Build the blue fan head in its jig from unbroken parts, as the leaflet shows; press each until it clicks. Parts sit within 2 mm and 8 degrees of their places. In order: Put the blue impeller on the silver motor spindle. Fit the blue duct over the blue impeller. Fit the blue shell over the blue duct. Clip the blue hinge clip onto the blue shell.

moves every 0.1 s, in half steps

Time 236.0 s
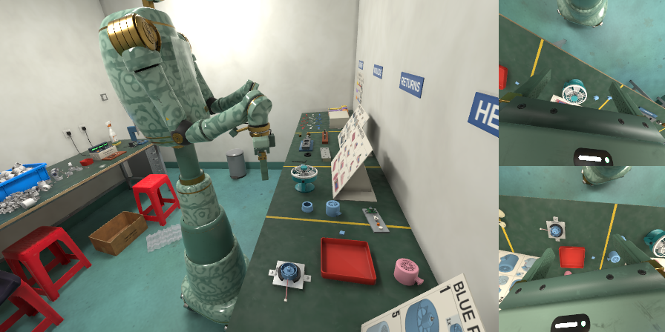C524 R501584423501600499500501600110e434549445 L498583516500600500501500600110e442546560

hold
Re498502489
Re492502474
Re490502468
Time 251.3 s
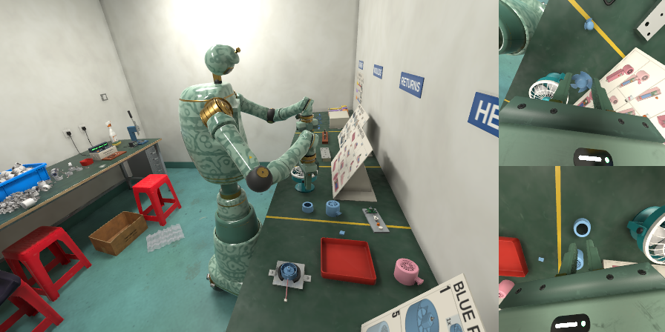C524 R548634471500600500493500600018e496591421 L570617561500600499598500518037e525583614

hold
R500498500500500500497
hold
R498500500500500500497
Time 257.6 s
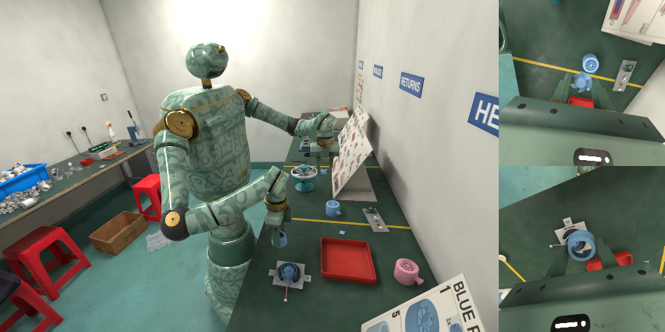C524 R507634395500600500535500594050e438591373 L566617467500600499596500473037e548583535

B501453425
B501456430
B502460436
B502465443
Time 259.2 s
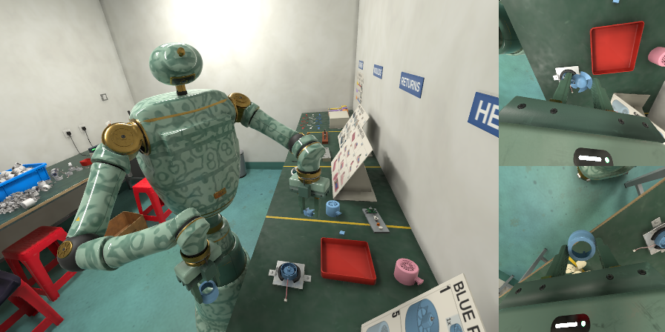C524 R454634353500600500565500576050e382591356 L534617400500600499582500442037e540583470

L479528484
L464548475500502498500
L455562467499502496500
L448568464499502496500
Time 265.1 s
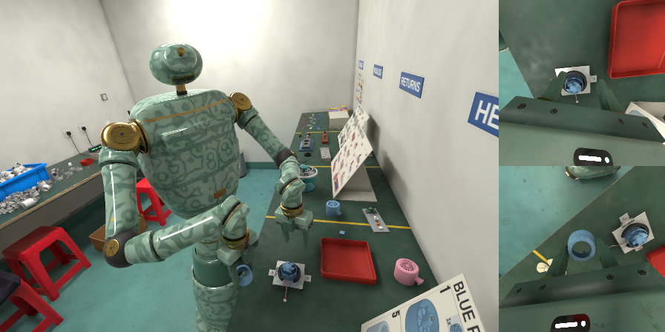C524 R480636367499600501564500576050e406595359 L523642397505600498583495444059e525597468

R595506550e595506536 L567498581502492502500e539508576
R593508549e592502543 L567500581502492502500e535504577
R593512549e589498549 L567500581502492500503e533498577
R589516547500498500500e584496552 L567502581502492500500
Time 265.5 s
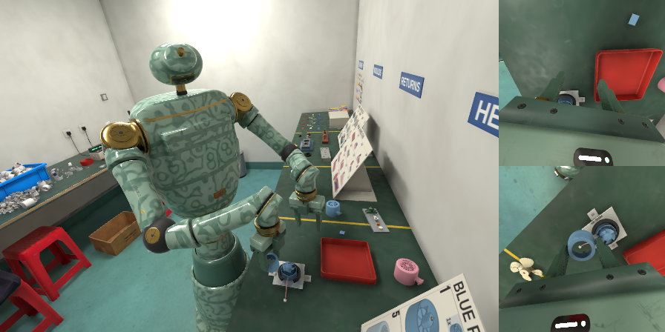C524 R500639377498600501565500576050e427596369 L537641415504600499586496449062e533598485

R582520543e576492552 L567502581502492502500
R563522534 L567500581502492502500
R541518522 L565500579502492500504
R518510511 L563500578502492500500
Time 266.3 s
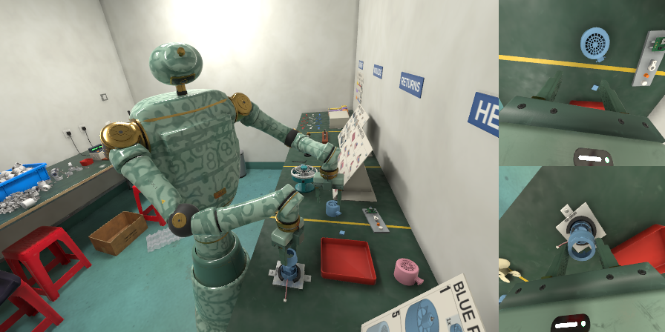C524 R513643384499600501564500577050e441593379 L566643450500600500592500461069e540591517

L555522569500494500500
L541524552500496500500
L525520533500496500500
L511510516
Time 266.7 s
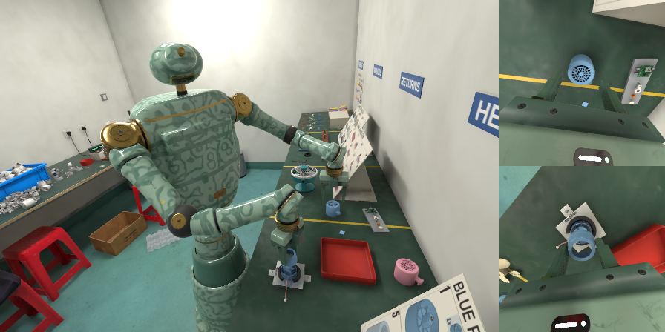C524 R513643384499600502564499577050e441593378 L574648460500600500593500464069e539589524

L503502505
hold
hold
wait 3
L498500498
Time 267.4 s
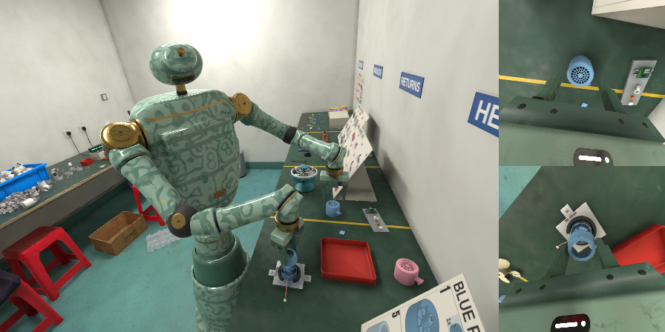C524 R513643384499600502564499577050e441593378 L574648460500600500593500464069e539589524

hold
hold
hold
R498516502
R495530503
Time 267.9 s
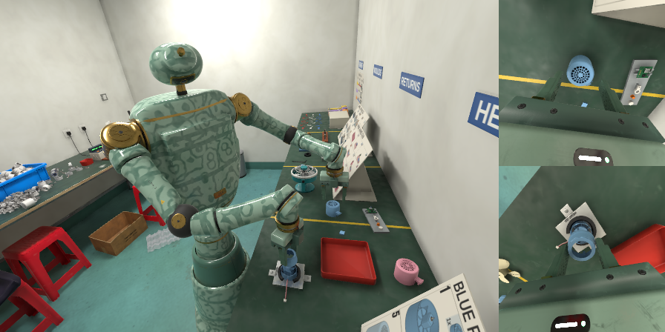C524 R513644384499600502564499577050e441594379 L574648459500600500593499464069e539589524

R496530501
R498522500
R498520500
R500520502
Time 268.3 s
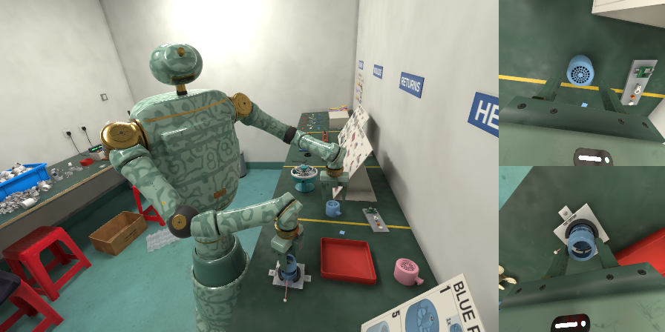C524 R512650384499600502564499577050e440595380 L574648459500600500593500464069e539589524

R500520500
R498516500
R498510500
hold
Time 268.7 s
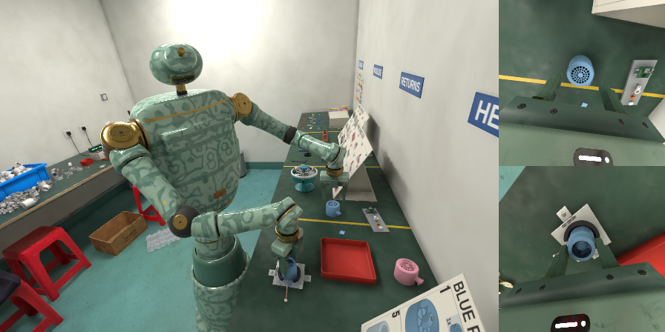C524 R512653384499600502564499577050e440596381 L574648459500600500593499464069e539589524

hold
hold
R498508500500500500493
R498516500
R498522500500500500493
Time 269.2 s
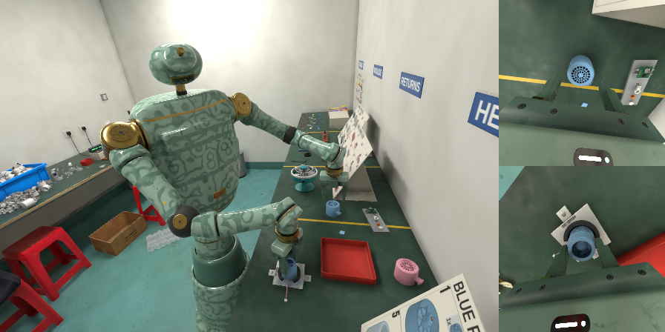C524 R512654384500600502564499577050e440596381 L574648459501600500593499464069e539589524

R498526500
R498526500
R498524500500500502504
R498516500
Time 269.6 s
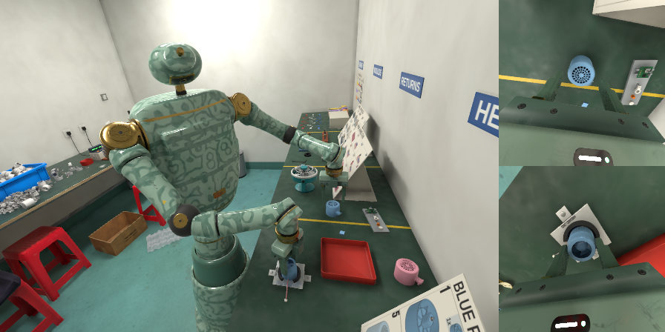C524 R512654384499600501564500577050e441595382 L573648460501600500593499464069e539589524

R498506500
R498498500
R498490500
hold
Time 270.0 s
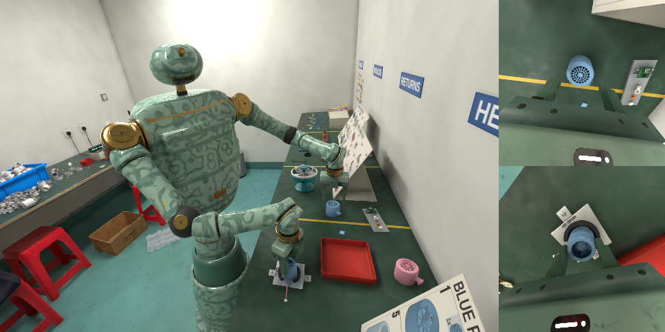C524 R512654384499600501564500577050e440596381 L574648459500600500593500464069e539589524

R500494502
hold
R500498500
hold
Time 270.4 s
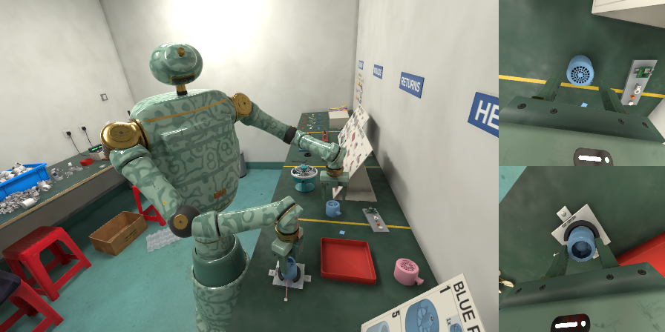C524 R512653384499600501564500577050e440596381 L574648459500600500593500464069e539589524

hold
R498498500
hold
hold
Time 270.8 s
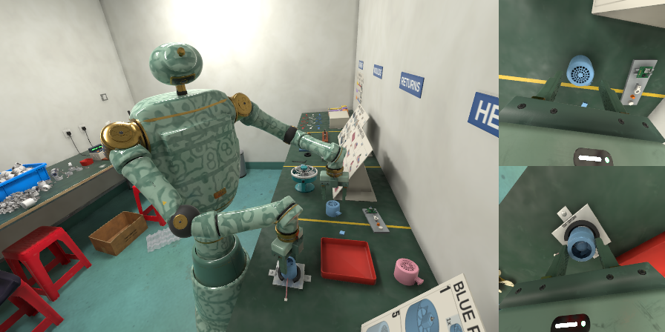C524 R512653384499600501564500577050e440596381 L574648459500600500593500464069e539589524

hold
R498504500500500500508
R498510500500500500517
hold
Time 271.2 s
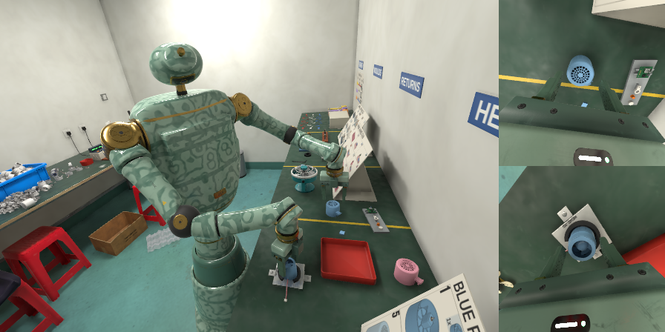C524 R512654384499600501564500577067e440596381 L574648459500600500593500464069e539589524

R500498502 L500500502
R500480500 L498510502
R496462499 L494522501502498500500
R482444501 L494528501
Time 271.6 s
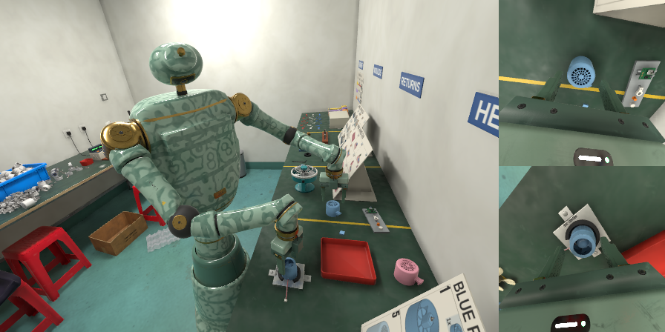C524 R512650384499600501564500577067e439596380 L573651459500600500594500465069e539590523

R463434501502500500513 L498528502500498500500
R435446500 L498526500
R413468498500500500516 L498524500500500500497
R400484500 L498514502500500500496
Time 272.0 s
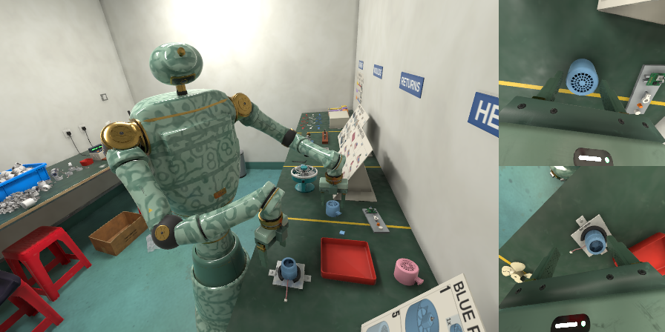C524 R499639384500600501564499577089e428598372 L573657459500600500594500465066e537593522

R398492500500500502509 L500504502500500500497
R398496500
R398498502500500502508 L500498500500500500497
R400496500
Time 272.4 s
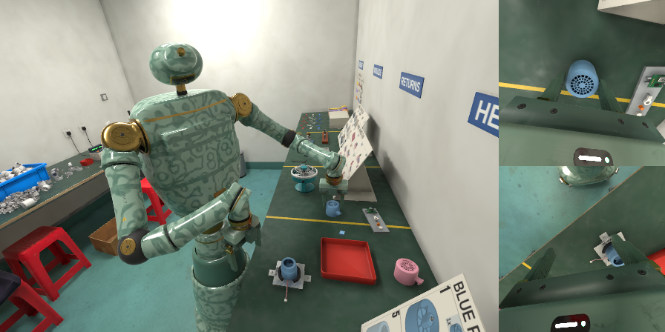C524 R477637384501600500564499577106e408599364 L573657460499600500594501465060e537593522

R409496500500500502504 L498498500500500500497
R429498501e437496489
R451500501e458498496 L500500500500500500497
R474500499e478496498
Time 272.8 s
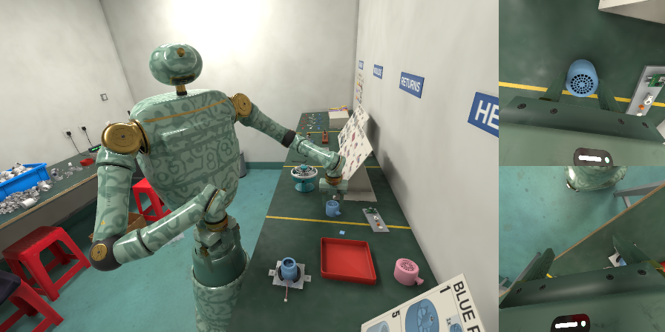C524 R461637383501600500564500577110e394598361 L573657460499600500594501465056e537593522

R492500501
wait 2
L500500500500500500497
L500500500500500500496
L500500500500500500508
hold
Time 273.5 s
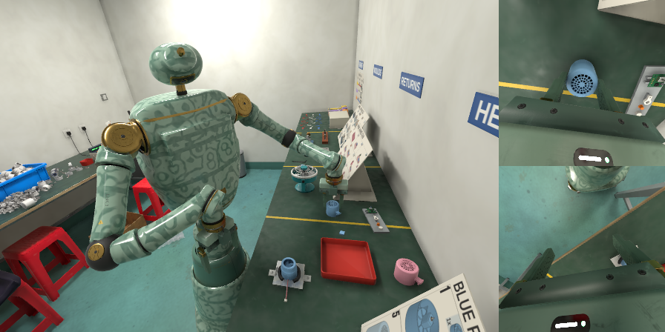C524 R460637383500600500564500577110e393598361 L573657459499600501594501465054e537593522

L500500500500500500508
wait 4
L500480500
L500454500498500498500e508488512
L502426500e516476515
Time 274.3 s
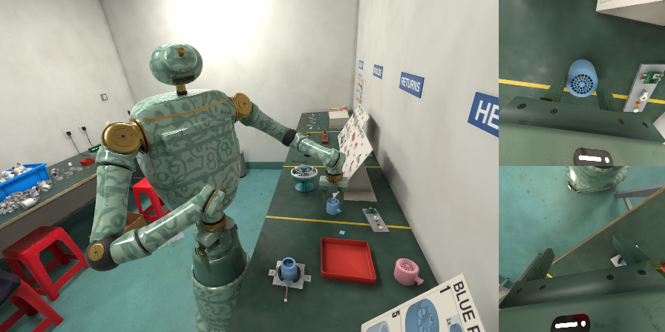C524 R460637383500600500564500577110e393598361 L573652459500600500594500465054e538591523

L497410495500502500500
L479416472502506502500
L455436445502512502500
L440462426500518500500
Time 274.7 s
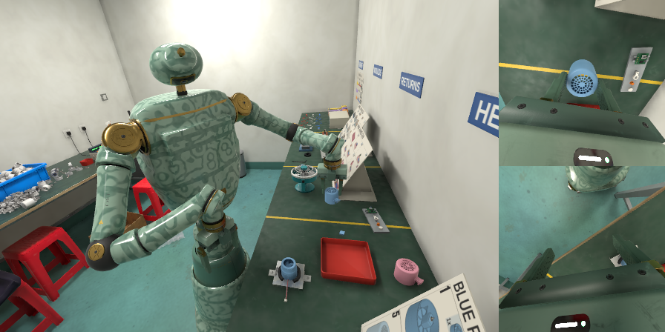C524 R460637384500600500564500577110e393598361 L568635453500600500592500461054e543586521

L433482419500520500500
L430494414500520502500e495524426
L430498414500520502500e490526421
L430498416500520500500e488522421
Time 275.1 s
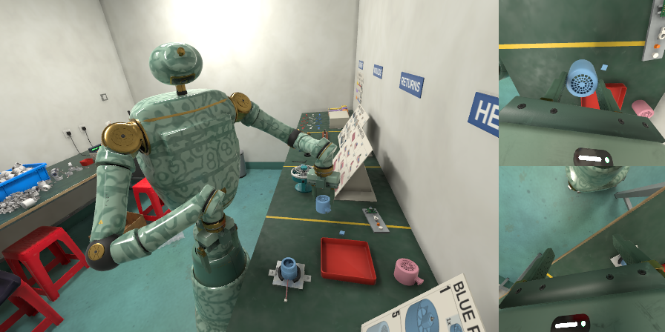C524 R460637383500600500564500577110e393598361 L554633435500600501585501447054e543590506

L430498416500520500500
L430498416498520500500
L430500416498520500500
L430500416500520500500e469510413
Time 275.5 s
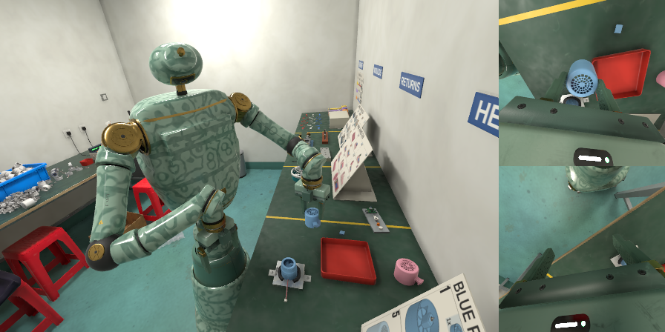C524 R460637383500600500564500577110e393598361 L538633416500600501576500435054e539592487

L428498416500520502500e463508414
L427500418498522502500e458504415
L431502418498522500500e452502418
L433508421500520500500e445500421
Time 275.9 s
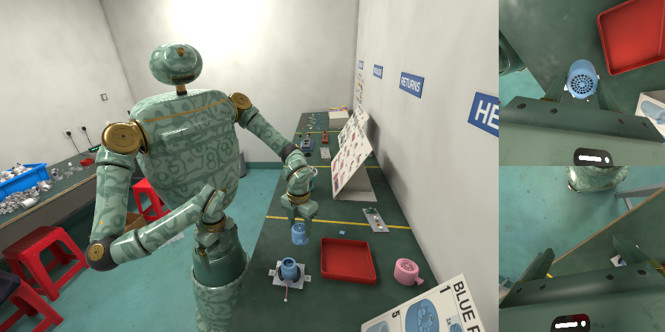C524 R460637383500600500564500577110e393598361 L523634398500600502564501423054e530593468

L436512425500518500500
L449516444498514500500
L466514463498510500500
L485508483
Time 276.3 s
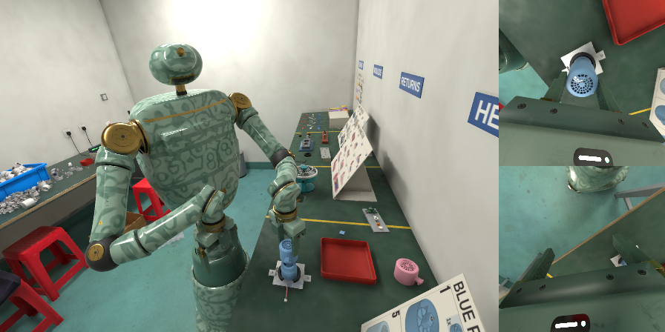C524 R460637383500600500564500577110e393598361 L512637385501600502555502417054e520592455

L497502495
hold
hold
hold
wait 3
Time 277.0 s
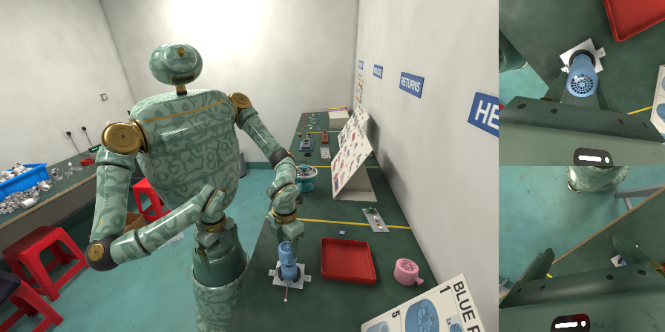C524 R460637383500600500564500577110e393598361 L512637384501600502555501416054e520592455

L500516502
L500532502498500500500
L500538502
L500538502
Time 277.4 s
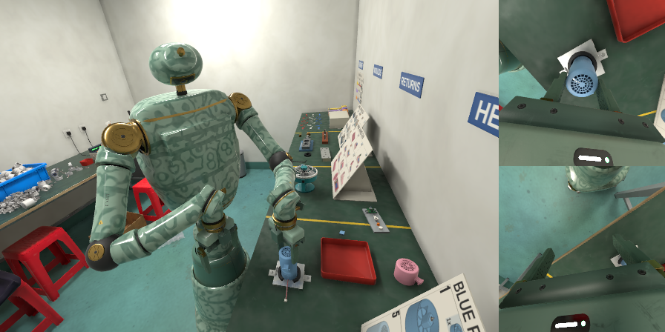C524 R460637383500600500564500577110e393598361 L512644384501600501555501417054e519594456

L498538500
L498538500
L498534502
L500530502500500500508
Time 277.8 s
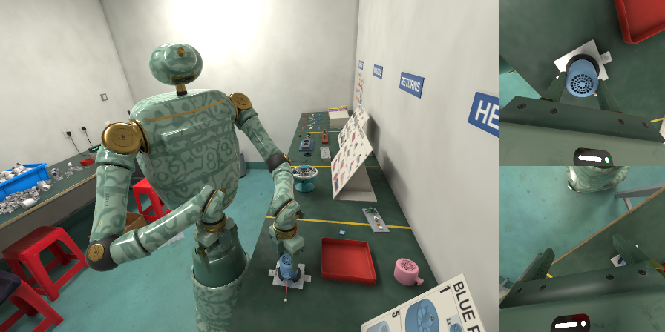C524 R460637383500600500564500577110e393598361 L512652384501600501555500416055e516596456

L500518502
hold
L500504502500500500508
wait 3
L500510502500500500504
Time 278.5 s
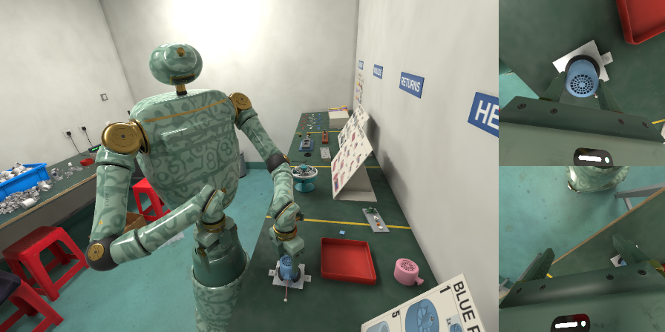C524 R460637384500600500564500577110e393598361 L512653384501600501555500416056e516596456

L500516502
L500522502
L498526502502500500500
hold
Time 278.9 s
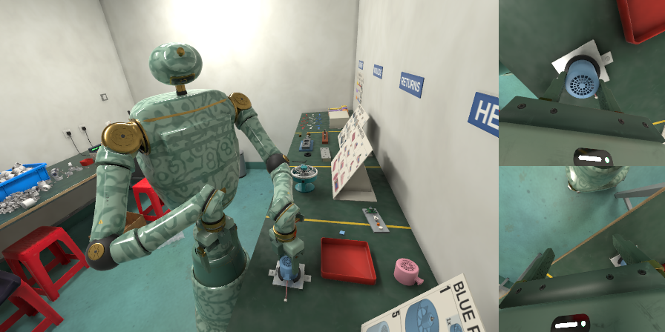C524 R460637384500600500564500577110e393598361 L512654384502600501555500416056e515596456

hold
L499510504
L499502504
L500494502
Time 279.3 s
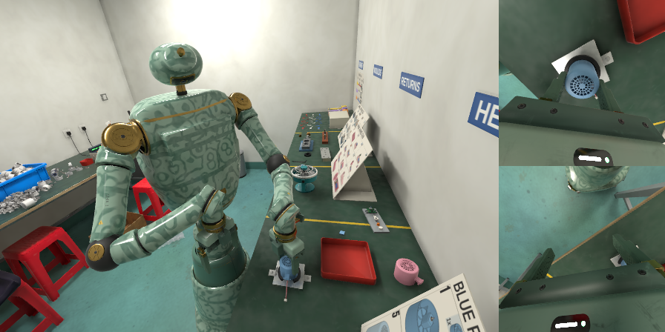C524 R460637383500600500564500577110e393598361 L512654384501600501555500416056e516597456

L500486502
L500486502
hold
hold
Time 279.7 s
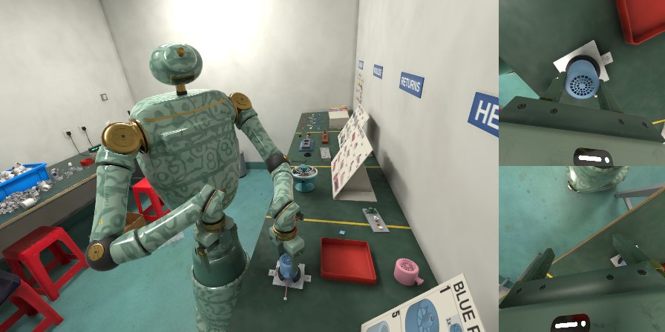C524 R460637383500600500564500577110e393598361 L512653384501600501555501416056e516596456

L500498500
hold
hold
hold
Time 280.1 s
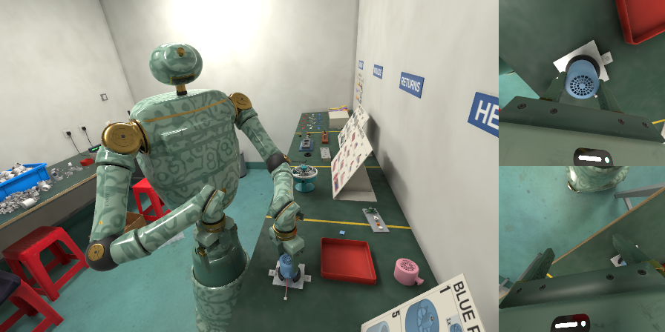C524 R460637383500600500564500577110e393598361 L512653384501600501555501416056e516596456

L500506500
L500510500500500500517
L498506502
hold
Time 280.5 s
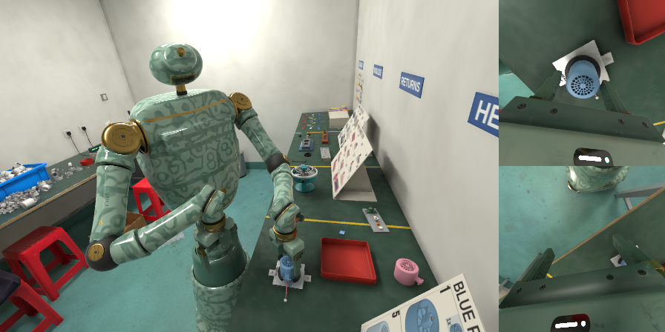C524 R460637383500600500564500577110e393598361 L512654384501600501555501416073e516596456

hold
L500498500
L500480500
L502458500
L504432501
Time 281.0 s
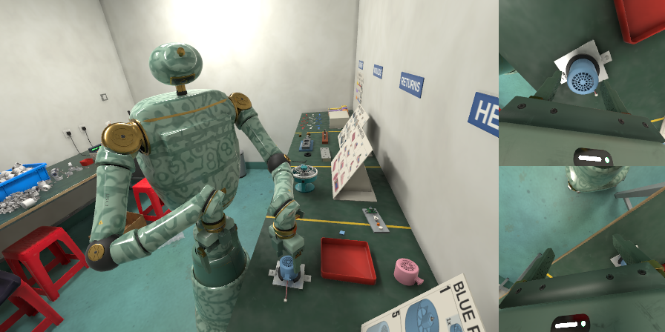C524 R460637383500600500564500577110e393598361 L512650384501600501555500416073e517596456

L506414503
L521424516500504500500
L542446528500512500493
L558468541500522500500
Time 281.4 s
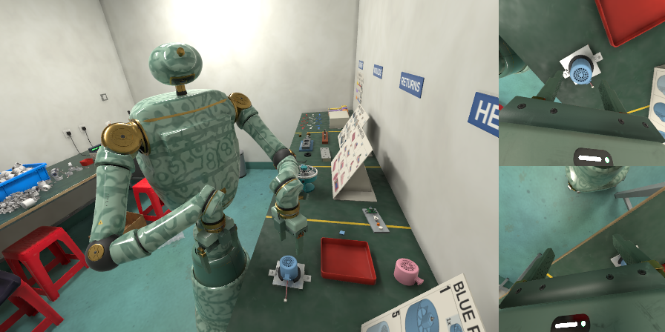C524 R460637383500600500564500577110e393598361 L517634388501600501551500414066e524592459

L570484549500530500495e540500546
L579494555502534500500e537504553
L583498560502536500495e536502557
L584500562500534500500e534502559
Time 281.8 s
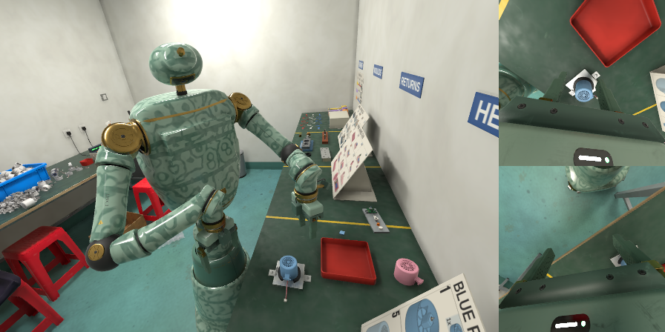C524 R460637383500600500564500577110e393598361 L533632399501600500528500404056e532593470

L586500562500534500495
L586502562502534500500
L585502560502534498495
L583502560500534498500
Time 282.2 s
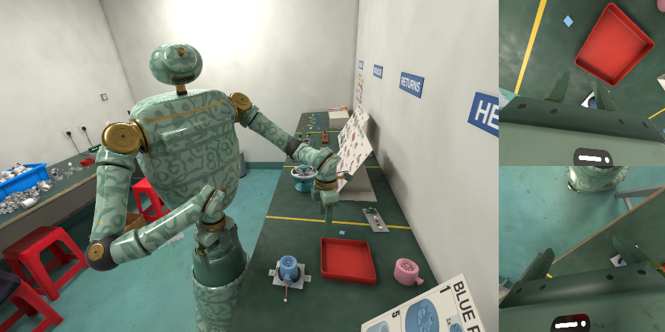C524 R460637383500600500564500577110e393598361 L550632411500600500506500400046e539592483

L581504559500534500495e512500545
L572512552500534500500
L559524543500534500495
L541550532500534500500
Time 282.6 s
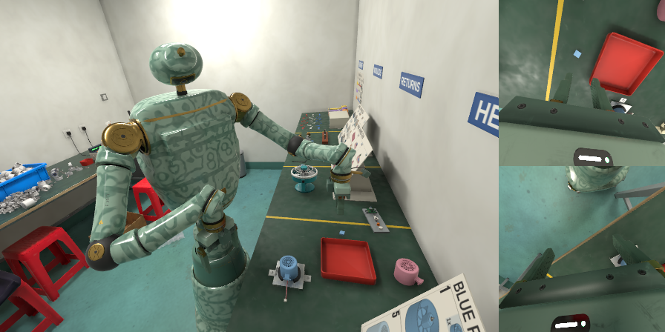C524 R460637383500600500564500577110e393598361 L568635424500600500477500403036e541592491

L527574521500534500495
L512588510500532498500
L502590502500530498500
L496572499500524500500
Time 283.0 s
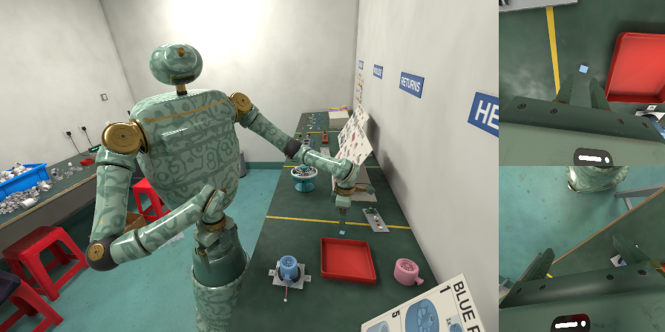C524 R460637383500600500564500577110e393598361 L572653427499600500454500411031e537596491

L496550499500518500500
L498524500498510498500
L498506500
L498500500
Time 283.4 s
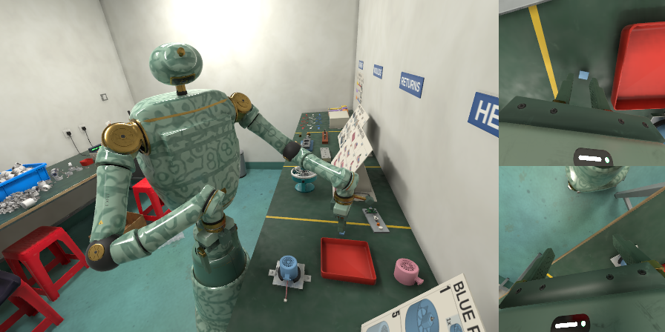C524 R460637383500600500564500577110e393598361 L572659427500600500446500416031e535598490

hold
hold
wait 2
L498498498
hold
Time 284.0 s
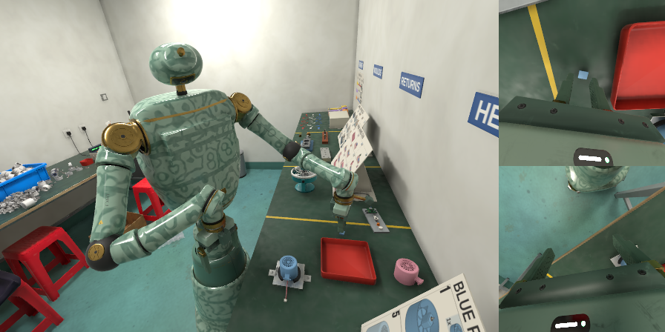C524 R460637383500600500564500577110e393598361 L571660427500600500447500415031e535598490

hold
hold
L498510502500498500500
L496520501500496500500
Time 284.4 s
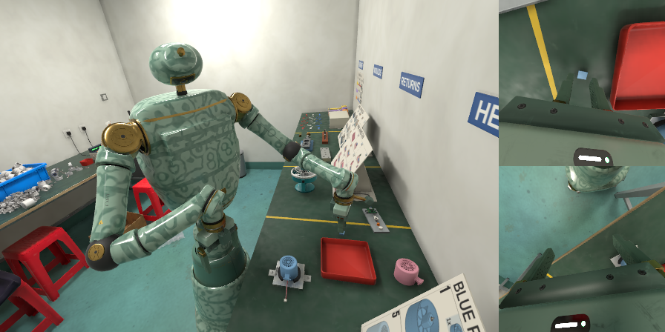C524 R460637383500600500564500577110e393598361 L571660427500600500447500415031e535598490

L498524500
L500520500
hold
L498502502
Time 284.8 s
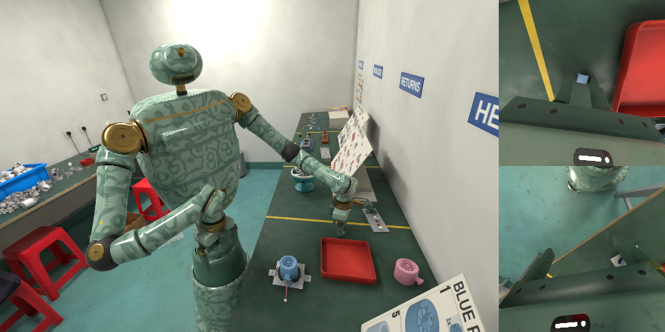C524 R460637383500600500564500577110e393598361 L571665427500600500448500415031e534599489

hold
L500500500500500500497
hold
L500498500500500500497
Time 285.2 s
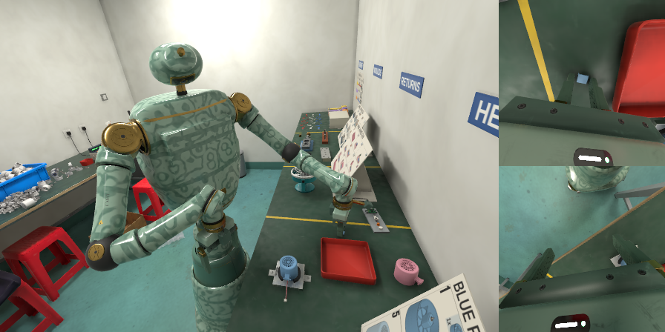C524 R460637383500600500564500577110e393598361 L571665427500600500448500415028e534599489

hold
L500498500500500500497
hold
L500500500500500500497
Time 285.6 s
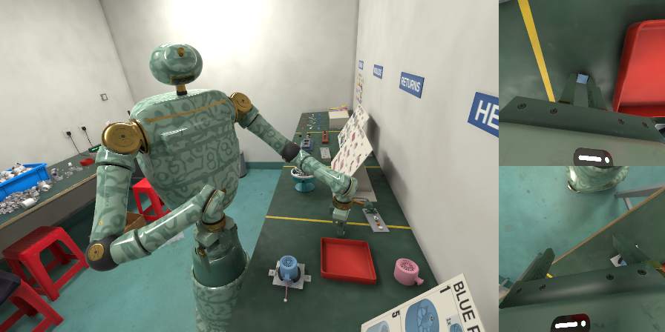C524 R460637383500600500564500577110e393598361 L571664427500600500448500415022e534598489

hold
L498500500500500500497
hold
L500498502
